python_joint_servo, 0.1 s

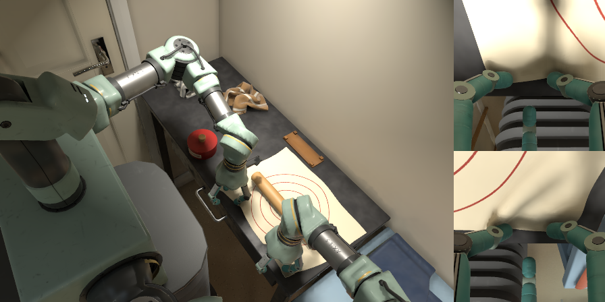R joints 86 39 -110 121 -122 87 -3, 361 -168 857, -14 0 -99, -49 -87 7, 48, tips 0 -31 146, 28 15 146, -29 16 146. L joints 84 23 -107 114 -121 88 6, 366 64 857, -14 -1 -99, 50 -86 -6, 48, tips 0 32 146, 27 -15 146, -28 -16 146. Torso joints 390. Base. Camera 82 -342 1732, 34 50 -80, 84 -55 2
right.servo_j([1.502, 0.687, -1.924, 2.119, -2.137, 1.521, -0.057])
right.gripper.move(0.048)
right.move_thumb(0.000, -0.031, 0.146)
right.move_index(0.028, 0.015, 0.146)
right.move_middle(-0.029, 0.016, 0.146)
left.servo_j([1.473, 0.402, -1.869, 1.997, -2.111, 1.538, 0.113])
left.gripper.move(0.048)
left.move_thumb(0.000, 0.032, 0.146)
left.move_index(0.027, -0.015, 0.146)
left.move_middle(-0.028, -0.016, 0.146)
torso.move(0.390)
base.move(0.000, 0.000, 0.000)

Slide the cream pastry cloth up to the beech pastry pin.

right.servo_j([1.503, 0.682, -1.923, 2.110, -2.127, 1.524, -0.066])
right.gripper.move(0.065)
right.move_thumb(0.000, -0.044, 0.148)
right.move_index(0.037, 0.022, 0.149)
left.servo_j([1.475, 0.398, -1.870, 1.988, -2.102, 1.542, 0.104])
left.gripper.move(0.065)
left.move_thumb(0.000, 0.046, 0.149)
left.move_index(0.036, -0.023, 0.149)
left.move_middle(-0.029, -0.016, 0.146)
